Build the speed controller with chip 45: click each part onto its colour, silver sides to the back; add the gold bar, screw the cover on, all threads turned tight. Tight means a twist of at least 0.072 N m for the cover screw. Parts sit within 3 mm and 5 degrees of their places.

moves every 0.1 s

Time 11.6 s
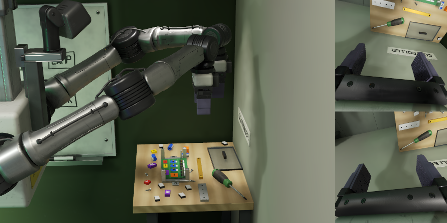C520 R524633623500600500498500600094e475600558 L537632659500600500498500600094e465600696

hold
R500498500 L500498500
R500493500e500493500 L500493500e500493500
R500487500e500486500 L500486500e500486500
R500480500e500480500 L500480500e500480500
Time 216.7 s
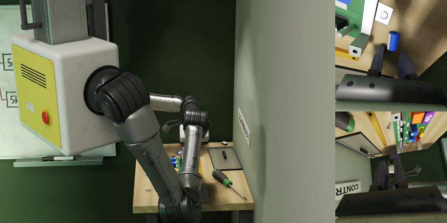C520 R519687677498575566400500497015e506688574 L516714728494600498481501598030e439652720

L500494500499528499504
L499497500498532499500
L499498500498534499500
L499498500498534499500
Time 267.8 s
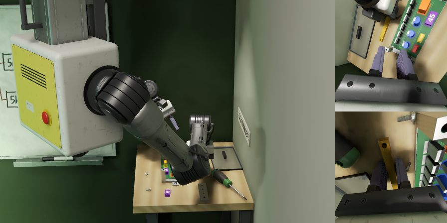C520 R526717687500600500400500499021e514671606 L502688711550579464414545477027e413685692

hold
hold
hold
hold
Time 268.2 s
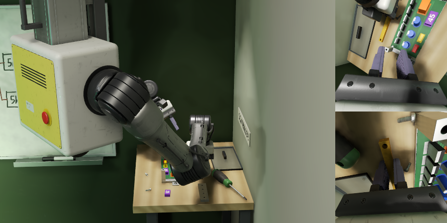C520 R526717687500600500400500499013e514671606 L502688711550579464414545477027e413685692

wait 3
R501497500 L496500505
R500494500 L491500512
R499487501 L483500521
R496481501 L479500525
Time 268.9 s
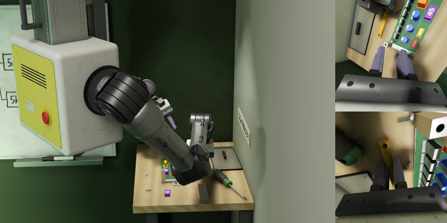C520 R525715686500600500400500499013e514671606 L499688716550579464414545477027e411685694

R487474500 L481500523
R476471498 L487500516
R468473497500499500500 L493500508
R466479497
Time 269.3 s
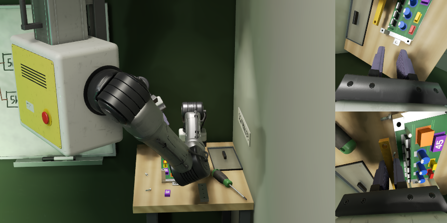C520 R517704686500600500400500499013e513672606 L493688723550579464414545477027e407683697

R474491498499499501500 L500500500
R485503498
R495508499
R499507500
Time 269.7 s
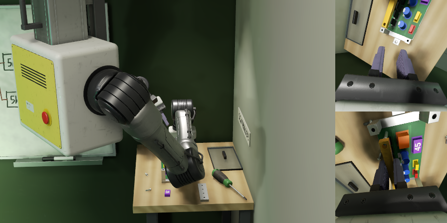C520 R509703686499600499400499498013e510673606 L493688723550579464414545477027e407683697

R500504500
hold
hold
hold
R501501500
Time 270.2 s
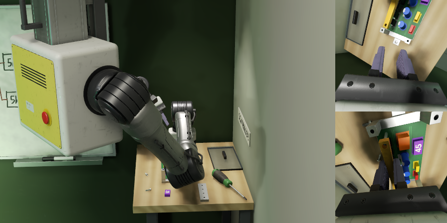C520 R509704686499600499400499498013e509674606 L493688723550579464414545477027e407683697

R501502500501500499500
R500504500
R500506499
R500507499
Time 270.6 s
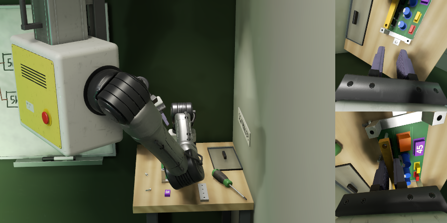C520 R510706685500600500400500498013e509674605 L493688723550579464414545477027e407683697

R500507500
R500507500
R500506500
R500505500
